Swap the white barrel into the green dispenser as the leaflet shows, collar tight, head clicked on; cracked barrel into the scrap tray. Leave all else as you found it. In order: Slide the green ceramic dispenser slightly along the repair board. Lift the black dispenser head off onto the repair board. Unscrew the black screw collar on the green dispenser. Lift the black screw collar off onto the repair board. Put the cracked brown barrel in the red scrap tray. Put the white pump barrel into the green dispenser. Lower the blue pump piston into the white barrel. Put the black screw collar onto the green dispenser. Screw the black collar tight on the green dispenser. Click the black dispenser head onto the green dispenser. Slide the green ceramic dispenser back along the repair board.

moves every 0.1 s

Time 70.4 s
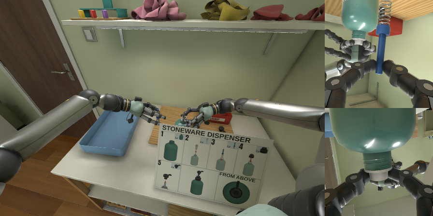C538 R532613372404527489511499401018t500481644i523579645m500517646r477584643e624559305 L493601374586543528469500595005t500513644i523422645m500491646r477418644e397575285 E480538

Rt500460506i500496502m500540505r500494503
Rt500452502i500496501m500548502r500496501
Rt500456495i500497501m500537498r500499499
Rt500474494m500522495r500501498
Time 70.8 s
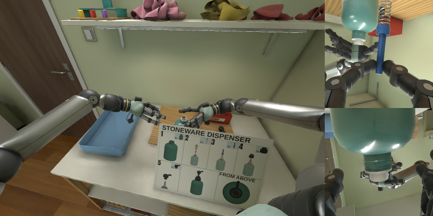C538 R532613372404527489511499401102t500440650i523574646m500560651r477575648e624559305 L493601374586543528469500595005t500513644i523422645m500491646r477418644e397575284 E480538

Rt500485495m500514495r500501498
Rm500510497r500503498
Rr500502498
Rr500504497 L501497499
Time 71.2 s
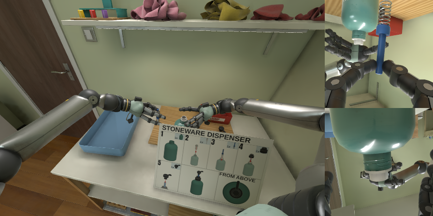C538 R532613372404527489511499401126t500426645i523574646m500574646r477570650e624559305 L493601374586543528469500595005t500513644i523422645m500491646r477418644e397575284 E480538

R501499498500500498500r500505497 L507489498
R503498498500501496500t500499500r500505497 L515479497499500499500
R505497499501501495500r500505497 L524470496
R506498499501501494500r500505497 L531465496499500499500
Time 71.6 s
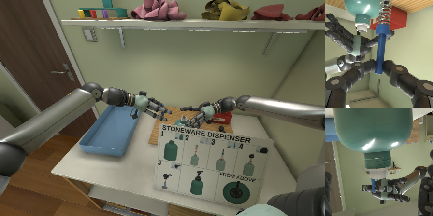C538 R534613372406532490510499400126t500424645i523574646m500574646r477570650e625558304 L501592373586542528469501595005t500513644i523422645m500491646r477418644e400572287 E480538

R507498499501502492500r500505497 L536468496499500500500
R507498499502502491500r500505497 L540474495499500500500
R506498498502501492500r500505497 L544485495
R506498498501501493500r500505497 L544495495
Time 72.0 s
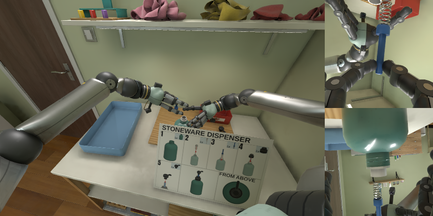C538 R537613372410543494507500400126t500424645i523574646m500574646r477570650e626556302 L520583372586542527469503595005t500513644i523422645m500491646r477418644e410567292 E480538

R504498498501501495500r500505497 L535502496
R503499499501501496500r500506497 L521505497
L510504497
hold
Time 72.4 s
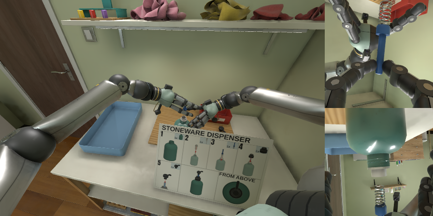C538 R538613372412547495506500400126t500424645i523574646m500574646r477570650e626555301 L528585371586542527469503595005t500513644i523422645m500491646r477418644e417568295 E480538

R499498498
L499499498
R501499499t500502500i500498500m500498500r500502496
R506499501502498496500t500505500i500494500m500494500r500499496 L500501498
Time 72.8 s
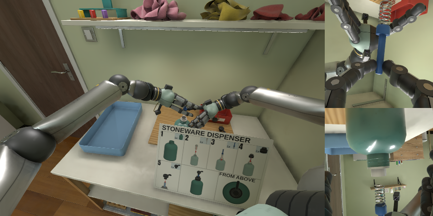C538 R538613372412547495506500400126t500425645i523574647m500574647r477571650e626555301 L528585371586542527469503595005t500513644i523422645m500491646r477418644e417568295 E480538

R512498503503495491500t500508500i500491500m500491500r500494497 L500503498
R517497506505493487500t500510500i500490500m500490500r500493498 L500504498
R521497507506492484500t500510500i500490500m500490500r500492499e486484518 L500505498
R523497506506492482500t500509500i500490500m500490500r500491500e483486519 L500505498
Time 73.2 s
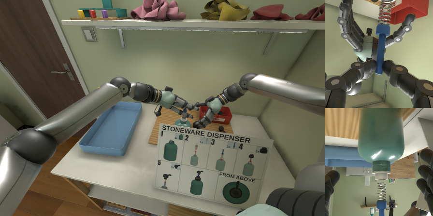C538 R547613375425565491517506402106t500437646i523560647m500560647r477560647e623550305 L528588371586542527469503595005t500513644i523422645m500491646r477418644e417569294 E480538

R522498506505492483500t500507500i500489500m500489500r500490500e482482519 L500505498
R518501507505492483500t500506499i500489500m500489500r500489500 L499505499
R515504509506491482500t500506499i500489500m500489500r500489500 L499505499
R509511511506491482500t500507500i500489500m500489500r500489500 L499507498
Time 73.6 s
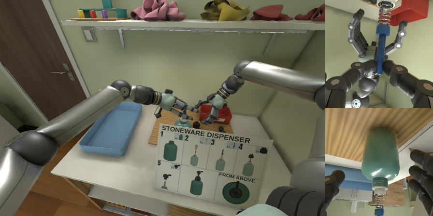C538 R555615379444582489531508405086t500444645i523548647m500547647r477548647e615543312 L528590371586542527469503595005t500513644i523422645m500491646r477418644e417571294 E480538

R504515513506492483500t500508500i500488500m500488500r500489500 L499510498
R502518514506492483500t500509500i500490500m500490500r500490500 L499514498
R502518514506492483500t500510500i500495500m500495500r500495500 L499515499
R502518515507492482500t500510500i500497500m500497500r500496500e471497520 L499516498t500491496m500511495r500501500
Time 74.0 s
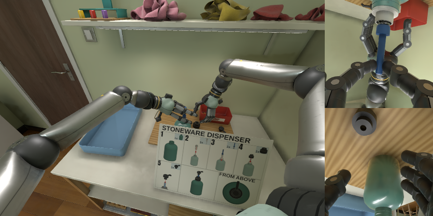C538 R557623386468594491544507410067t500453645i523538647m500537647r477538647e604538321 L528597371586542527469503595005t500513644i523422645m500491646r477418644e417574294 E480538

R501518514507492483500t500510500e472502519 L500515498
R501519514506492483500t500499500i500498500m500498500e470500518 L500513498r500502501
R501518513506492484500t500505499i500495499m500495499r500495499 L499509498r500503501
R501515511506493486500t500502500i500499500m500499500r500499500 L499507498
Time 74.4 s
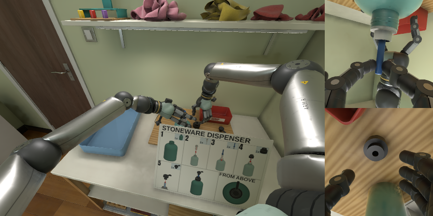C538 R559632393493600497556502417058t500458645i523534646m500534646r477535647e593537328 L528603371586542527469503595005t500513644i523422645m500490646r477421645e417577293 E480538

R501511507504495489500t500505500m500501500 L499505499
R500505503t500504500i500499500m500499500r500499500
R500501500501499498500t500502500i500501500m500501500r500501500
L500499498
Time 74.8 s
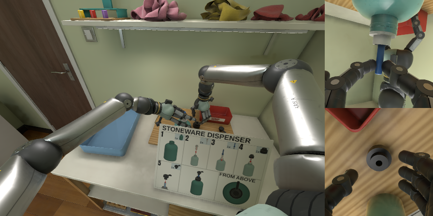C538 R559635395500600500559500419055t500462645i523535647m500535647r477535647e588538330 L529604371586542527469503595005t500513644i523422645m500490646r477422645e417578293 E480538

hold
Lt500492497m500510496
Lt500502502i500501500m500502500r500501500
Lt500524507i500502501m500477506r500502501
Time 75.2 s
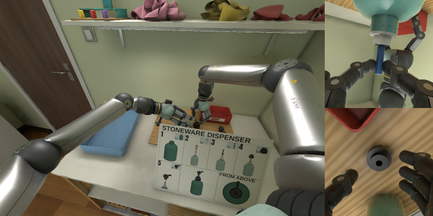C538 R559635395500600500559500419056t500462645i523535647m500535647r477536647e588538330 L529604371587542527469503595007t500514645i523423645m500489647r477423645e417578293 E480538

Lt500545506i500503501m500460506r500503501
Lt500553501i500503502m500441499
Lt500541497m500455495r500502501
Lt500528494
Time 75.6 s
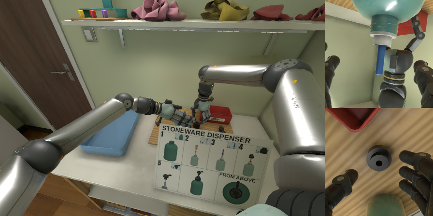C538 R559635395500600500559500419056t500462645i523535647m500535647r477536647e588538330 L529604371586542527469503595113t500564649i523425647m500433649r477425646e417578293 E480538

Lt500516495i500501500m500489496
hold
R499500498 L499500498t500503498i500502500m500500499r500502500
R499505498 L499510498t500497499i500505500m500504500r500505500
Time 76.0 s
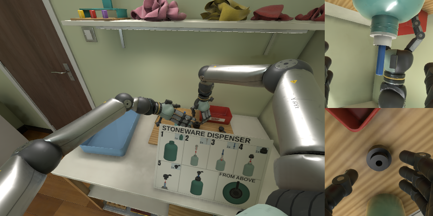C538 R559635395500600500559500419056t500462645i523535647m500535647r477536647e588538330 L528604371586542527469503595126t500574646i523427647m500428647r477427647e417578293 E480538

R498511498e497512504 L499521499501500500500t500497499r500505500
R498516499e497517505 L500533499t500497499i500504500m500504500r500505500
R498519499e497518505 L500541499502500501500t500497500i500504500m500504500r500504500
R499517499e497514504 L501543499t500499500i500499500m500499500r500501500
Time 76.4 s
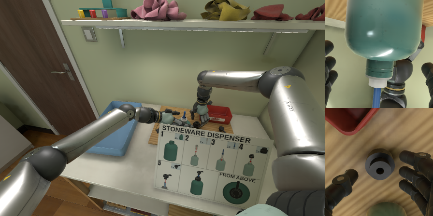C538 R558643395500600500559500419056t500462645i523535647m500535647r477536647e588543331 L529620371586543528469501595118t500569645i523434647m500433647r477434647e418585291 E480538

R499513498e497510503 L501542498t500497501i500502500m500501500r500501500
R499510498 L502535498t500501500i500501500r500501500
R499510498 L502524498i500499500m500499500r500500499
L501513499t500496500i500501500m500501500r500502500
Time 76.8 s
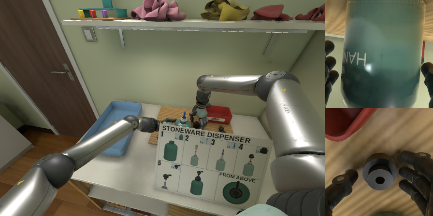C538 R558648395500600500559500419056t500462645i523535647m500535647r477536647e587546332 L530634371586542528469501595119t500569646i523433647m500432647r477434647e422591290 E480538

R500501499 Lt500499500m500500499r500500499
Li500501500m500500499r500501501
Lt500496501i500502501m500501501r500502501
Lt500501499i500499499m500501500r500500501
Lt500497500i500501500m500503500r500502500
R499499498t500504500i500497500m500497500r500496500 L499500498t500500499i500501499
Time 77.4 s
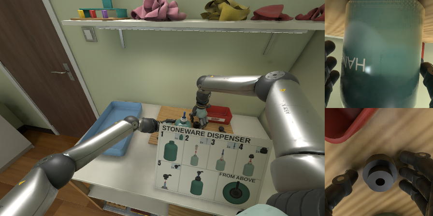C538 R558648395500600500559500419056t500462645i523535647m500535647r477536647e587547332 L530634371586543528469501595114t500566646i523435647m500435647r477436647e422592290 E480538

R499501498t500507500i500493500m500493500r500493500 L500501498t500496499i500505499m500504499r500505499
Rt500510500i500490500m500490500r500490500 L500501499t500493500i500508500m500507500r500508500
Rt500512500i500488500m500488500r500489500 L500500499t500490500i500510500m500509500r500510500
Rt500504499i500498500m500498500r500498500 Lt500491500i500510500m500511500r500511500
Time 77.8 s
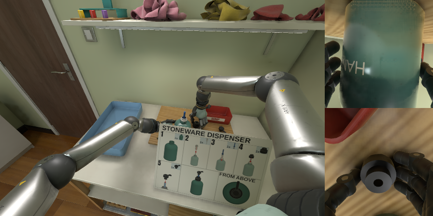C538 R558649395500600500559500419043t500468645i523528647m500529647r477528647e587547332 L530635371586543528469501595103t500561645i523441647m500440647r477442647e423592290 E480538

Rt500513496i500496498m500494498r500496498 Lt500493500i500511500m500511500r500511500
Rt500523491i500492497m500487496r500492497 Lt500502500i500511500m500512500r500511500
Rt500528489i500488496m500482495r500488496 Lt500503500i500501500m500501500r500501500
R500495499500498500500t500524490m500479494 Lt500489501i500505500m500504500r500504500
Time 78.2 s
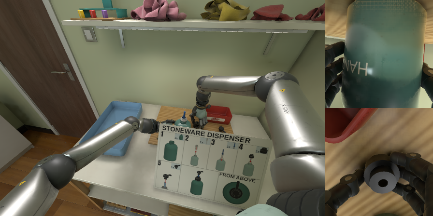C538 R558648395500600500559500419040t500475644i523523645m500532647r477521645e587547332 L530635371586543528469501595091t500560645i523451646m500451647r477452647e423592290 E480538

R500489499501495500500t500525490i500486496m500474492r500490497 Lt500473500i500509500m500508500r500508500
R499482498502491500500 Lt500466498i500514500m500514500r500514499
R500478495502486499500r500491498 Li500515500m500515500r500515499
R500475494503483498500m500474493 Lt500465496i500521499m500520499r500521498
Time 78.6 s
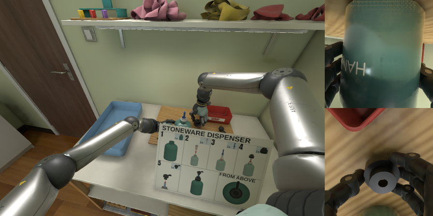C538 R558642394501600502569501428039t500475643i523522645m500531647r477520645e590543330 L530635371586543528469501595087t500555645i523450646m500450646r477451647e423592289 E480538

R500474494503482498500
R499472491502482499500
R498472488502482498500
R497470485502481498500 L499499498501500500500
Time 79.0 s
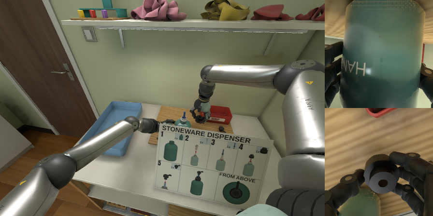C538 R558631391502600507586502450039t500475643i523522645m500531647r477520645e595536326 L530635371586543528469501595087t500555645i523450646m500451647r477452647e423592290 E480538

R496469482501481498500
R496470482500482498500
R496470482500482498500
R496470482500482498500
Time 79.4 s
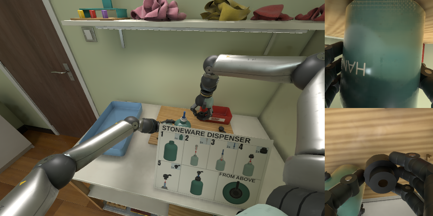C538 R557618384503600509597500476039t500475643i523522645m500531647r477520645e599530321 L530635371586542528469500595087t500556645i523450646m500451647r477452647e423592290 E480538

R496470482501481498500e505485490
R496471482501481498500e504484490
R495470482500481498500
R493471483500481498500e499484492
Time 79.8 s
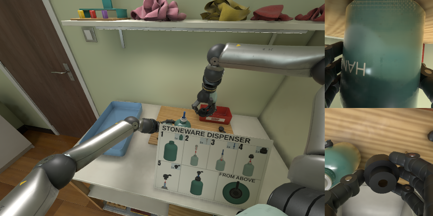C538 R555606377502599511600497505039t500475643i523522645m500531647r477520645e603524316 L530635372586543528469500595087t500556645i523450646m500451647r477452647e423592290 E480538

R491473485499481498500e494480492
R488476487498482498500e490481495
R484480489497482498500e486483499
R479485492496481499500e480480501
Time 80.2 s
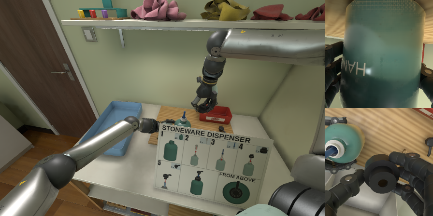C538 R550595371502599510594495532039t500475643i523522645m500531647r477520645e600516313 L530635372586542528469500595087t500556645i523451647m500451647r477452647e423592290 E480538

R475489495496481499500e475481504
R470492498496482500500e471487509
R464497501495482500500e466492514
R465500502495484500500t500524491m500474492r500491497e466495515
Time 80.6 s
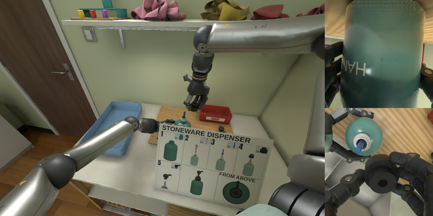C538 R539592371501600505584497555039t500475643i523522645m500531647r477520645e588509316 L530635372586542528469500595087t500556645i523451647m500451647r477452647e423592290 E480538

R470501501496487501500e471497512
R480500500498491501500
hold
R499499499
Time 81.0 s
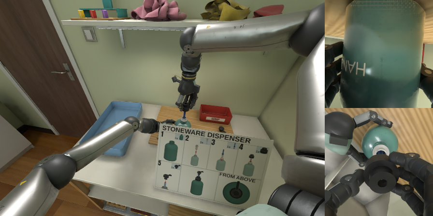C538 R529593372500600500573500569039t500474644i523522645m500531647r477519645e580508319 L530635371586542528469501595087t500556645i523451647m500451647r477452646e423592290 E480538

hold
hold
R499506498503500498500
R500513497504500496500
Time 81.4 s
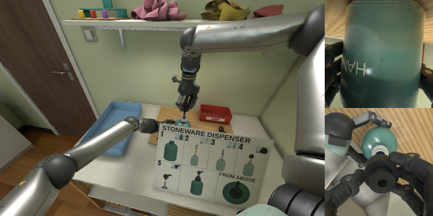C538 R529594372501600502573498568039t500474644i523522645m500531647r477519645e581508319 L530635371586543528469500595087t500556645i523451647m500451647r477452646e423592290 E480538

R500517497503500497500
R500520498
R500523498
R500525498
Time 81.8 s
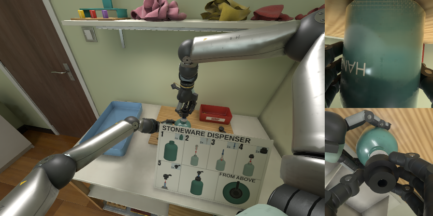C538 R529602372504600504573494568039t500474644i523522645m500531647r477519645e581512321 L530635371586543528469500595087t500556645i523451647m500451647r477452646e423592290 E480538

R500521498
R499516498
R499511499
R500508499
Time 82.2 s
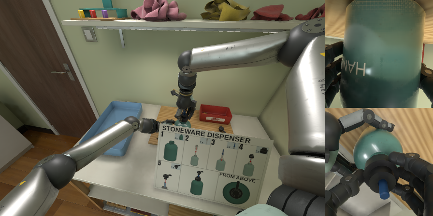C538 R529612371504600504573494568039t500474644i523522645m500531647r477519645e581516324 L530635371586543528469500595087t500556645i523451647m500451647r477452646e423592290 E480538

hold
hold
R500499499
hold
R500499499500501500500
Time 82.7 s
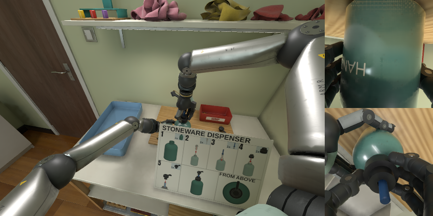C538 R529613372504600504573494568039t500474644i523521645m500531647r477519645e581516324 L530635372586543528469500595087t500556645i523451647m500451647r477452646e423592290 E480538

R499499499500507500500
R499499499501515499500
R499499500501518499500
R499499500500518500500
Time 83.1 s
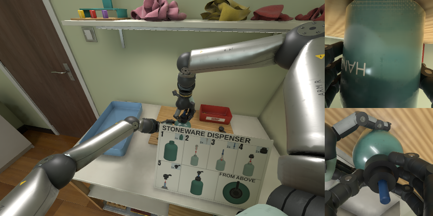C538 R529613372505600504582494557039t500474644i523521645m500531647r477519645e581517325 L530635372586543528469500595087t500556645i523451647m500451647r477452646e423592290 E480538

R499499500500518502500
R500499500499518503500
R500499500499517503500
R499499500499519503500
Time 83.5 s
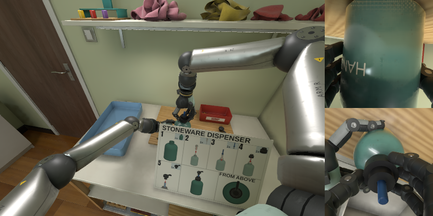C538 R529613372502600501595498530039t500473644i523521645m500530647r477519645e582519325 L530635372586543528469500595087t500556645i523451647m500451647r477452646e423592290 E480538

R499499501500532502500t500525491i500490497e500505502
R499499501500544501500
R499499502501550501500
R499500502501552501500
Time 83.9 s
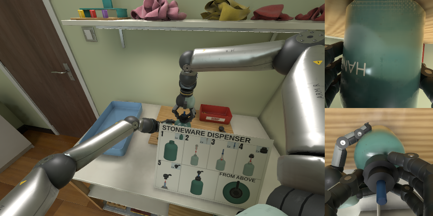C538 R529612372501600500596500471039t500473644i523520645m500530646r477518645e584522326 L530635372586543528469501595087t500556645i523451647m500451647r477452646e423592290 E480538

R500500502501550500500
R500500502501551500500e497501502
R501500502501551501500e498497500
R502499502501551501500
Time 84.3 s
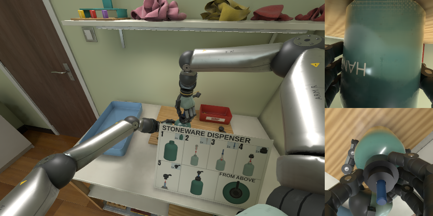C538 R529613373501600500549500413039t500473644i523521645m500530646r477518645e584523327 L530635372586543528469501595087t500556645i523451647m500451647r477452646e423592290 E480538

R502499501501551500500e501505502
R502500501501551500500e498499500
R502500501502552500500
R503499500502551500500e501503501
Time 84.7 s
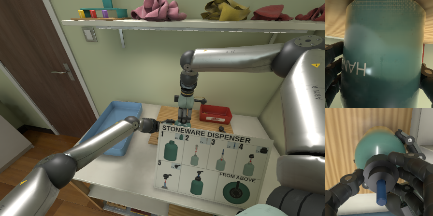C538 R530613373500600499484499401039t500474644i523521645m500530646r477519645e584524327 L530635372586543528469500595087t500556645i523451647m500451647r477452646e423592290 E480538

R503499500501550500500e499498500
R503500499501551500500
R502500498501552499500e501504501
R503500498501552499500e498498500
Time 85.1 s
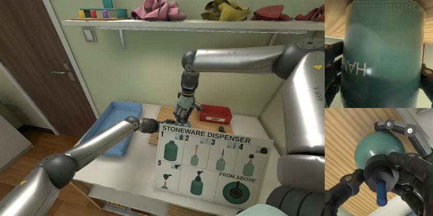C538 R530613373499600499415499447039t500474644i523521645m500531646r477519645e586525327 L530635372586543528469500595087t500556645i523451647m500451647r477452646e423592290 E480538

R502500498501552499500
R502500497501551499500e499503502
R502500497501551499500e496497500
R502500497501552499500
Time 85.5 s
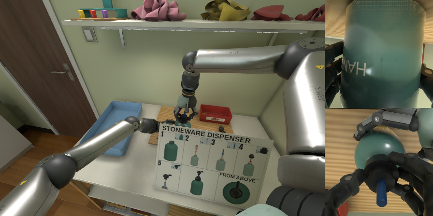C538 R531613372499600500401499512039t500474644i523521645m500530646r477519645e586524326 L530635372586543528469500595087t500556645i523451647m500451647r477452646e423592290 E480538

R501500497500551499500e497502502
R501500497500552499500e495499502
R500500497500552499500e494498502
R500500497500549499500
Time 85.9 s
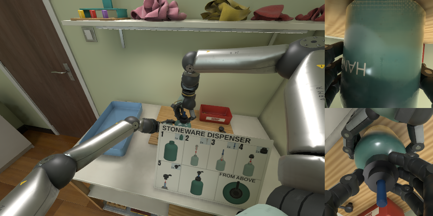C538 R530613372499600501444499583039t500473645i523521645m500530646r477518645e587524326 L530635371586543528469500595087t500556645i523451647m500451647r477452646e423592290 E480538

R500499497500531499500
hold
hold
hold
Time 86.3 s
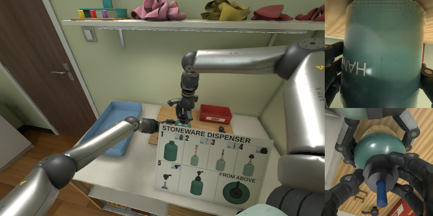C538 R530613371500600501468499595039t500473645i523521645m500530646r477518645e587525326 L530635371586542528469500595087t500556645i523451647m500451647r477452646e423592290 E480538

R500499498499499499500t500513497i500495499m500487497r500496499
R500499498499498499500t500499500i500499500m500499500r500499500
Ri500501500m500501500r500501500
R500500498500499500500r500501500
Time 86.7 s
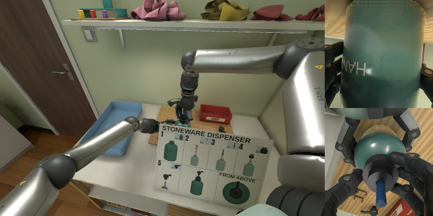C538 R530613372500600501467500594043t500471645i523522645m500532647r477519645e586525326 L530635371586542528469500595087t500556645i523451647m500451647r477452646e423592290 E480538

Rt500500499i500501500m500501500r500501500
R500500498500496500500i500501500m500501500r500502500
R500499498499478500500t500496500i500505500m500505500r500506500e495496500
R501499499499459499500t500491500i500512501m500508500r500515501
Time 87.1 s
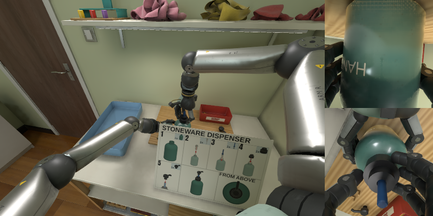C538 R530614371500600500454500589046t500470644i523525645m500534647r477521645e586524326 L530635371586542528469500595087t500556645i523451647m500451647r477452646e423592290 E480538

R500498500500451500500t500492500i500513501r500518501
R500499500500449500500t500495500i500508501m500503500r500512501e494492499
R500499500500450500500i500503500m500499500r500504501
R499498501500449500500m500497500
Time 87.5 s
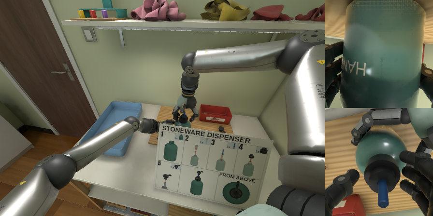C538 R531614372500600500406500534058t500464645i523536646m500539647r477537646e584521325 L530635371586543528469500595087t500556645i523451647m500451647r477452646e423592290 E480538

R500498501500449500500m500497500r500498500e492492499
R499499501500449500500m500497500e494496500
R498499500500450500500r500499500
R499499500500449500500m500498500
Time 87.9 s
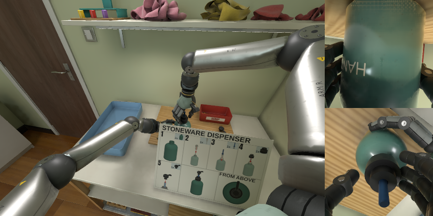C538 R531614373500600500409500459055t500464645i523535646m500536647r477535646e583519324 L530635371586542528469501595087t500556645i523451647m500451647r477452646e423592290 E480538

R498498500500449500500e497503503
R498499499500450499500
R499500499500450499500
R497499499500449500500e496503503
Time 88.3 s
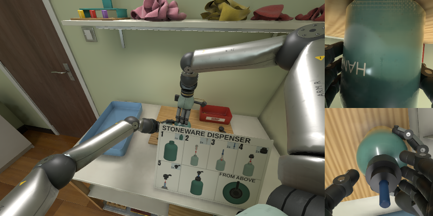C538 R530614373500600501472501404055t500464645i523535646m500536647r477535646e582518325 L530635371586543528469500595087t500556645i523451647m500451647r477452646e423592290 E480538

R497498499499450500500
R498499499499449500500m500498500e496502503
R498499498500449500500m500499500
R498499498500449500500m500498500
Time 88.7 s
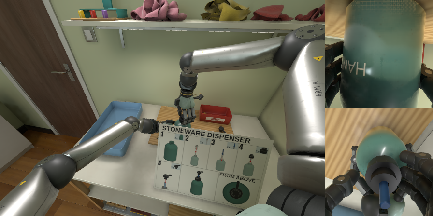C538 R529614373500600500546500411054t500464645i523535646m500536647r477535646e581518325 L530635371586543528469501595087t500556645i523451647m500451647r477452646e423592290 E480538

R498499497500450500500e498504502
R498499497500449500500m500499500
R499499497500449500500
R498498497500453500500e499503502
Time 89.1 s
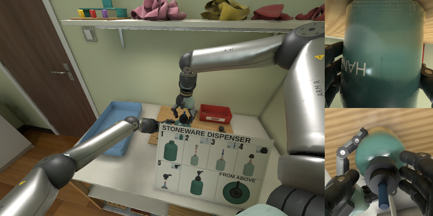C538 R529613373500600501595500468054t500464645i523535646m500535647r477535646e581517325 L530635371586543528469501595087t500556645i523451647m500451647r477452646e423592290 E480538

R499499497500472500500
R500500498500490500500
hold
hold
